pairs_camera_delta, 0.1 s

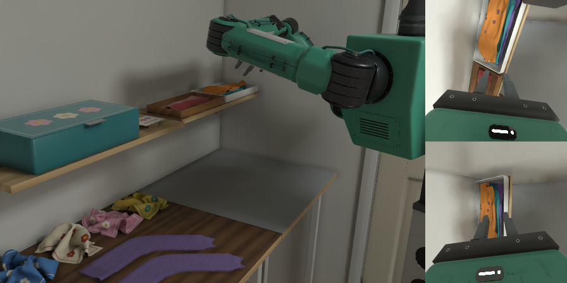R 192 -318 1878, -46 58 68, 74 67 -7, 33. L 114 -280 1741, -50 62 60, 71 69 -12, 33. Base. Camera 689, 3 -95 -30

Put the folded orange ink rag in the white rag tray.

R: position x=+7 y=+18 z=-9 rotation rx=-1.0 ry=-0.3 rz=+1.0 grip=+13 | L: position x=+2 y=+17 z=-22 rotation rx=-0.9 ry=-0.1 rz=+0.3 grip=+13 | base forward=+0 left=+0 turn_left=+0.0
